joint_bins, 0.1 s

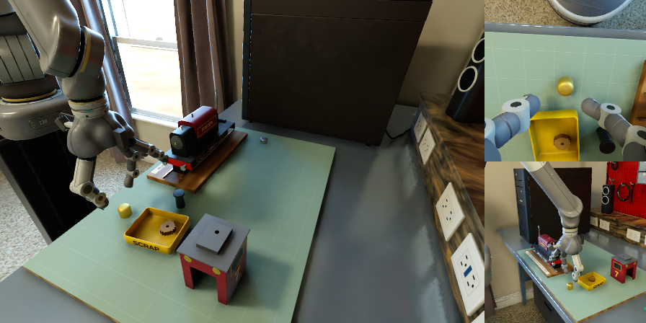R joints 17 18 11 125 -16 43 -113, 478 -52 96, -1 0 -100, -15 99 1, 50, tips 0 -43 176, 30 125 157, 0 30 178, -30 125 157. Torso joints 772. Base. Camera 938 -273 456, -44 71 -55, 84 54 2

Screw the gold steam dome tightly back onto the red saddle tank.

128 130 128 128 128 126 129 62 128 131 128 128 128 128 128 128 128 128 128 128 128 128 128 128
